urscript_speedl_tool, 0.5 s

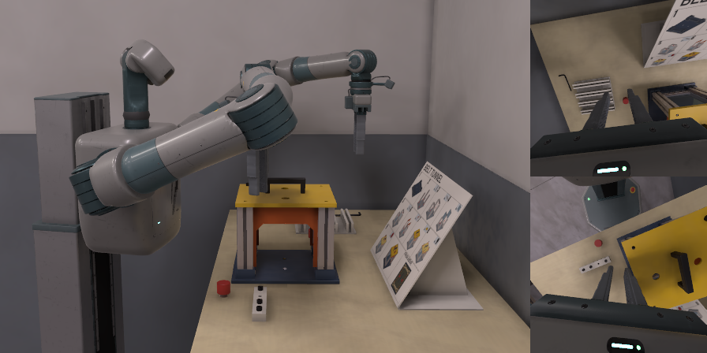R -16 333 1512, 0 100 1, 52 -1 85, 26. L 280 303 1923, 0 100 0, -1 0 -100, 42. Base. Camera 580, 0 20 98, 100 0 0

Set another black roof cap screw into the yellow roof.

speedl(in_tool([-0.042, -0.077, 0.220, -0.01, 0.01, -0.72]), a=5) # right
rq_move(203) # right
speedl(in_tool([0.000, 0.000, 0.000, 0.00, 0.00, 0.00]), a=5) # left
rq_move(172) # left
set_base([0.000, 0.000, 0.000])
